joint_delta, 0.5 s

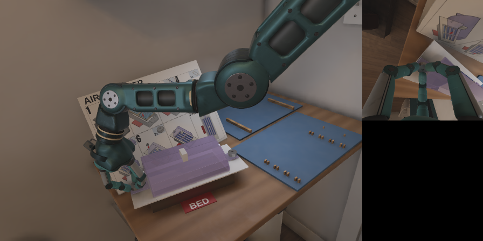R joints -53 34 55 20 -69 133, 368 404 73, 2 -21 -98, 10 -97 21, 15, tips 0 -17 151, 14 8 150, -12 7 149. Torso joints 803. Base. Camera -157 422 525, 83 -27 -49, -37 -92 -12

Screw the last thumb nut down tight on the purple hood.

R500504476497522511499t500526484i470483477m528484479 B500500500
